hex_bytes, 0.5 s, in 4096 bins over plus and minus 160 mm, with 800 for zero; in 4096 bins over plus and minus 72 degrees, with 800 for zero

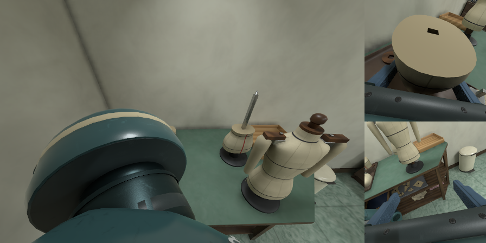R 407 399 -220, 15 42 90, 97 9 -21, 110. L -138 573 562, 83 38 41, 44 0 -90, 99. Base. Head 61 37. Camera 1374, 0 60 80, 100 0 0

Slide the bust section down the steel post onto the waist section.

800800800800800800000D1E8A2AE57CE7F580C2EA800800800800800
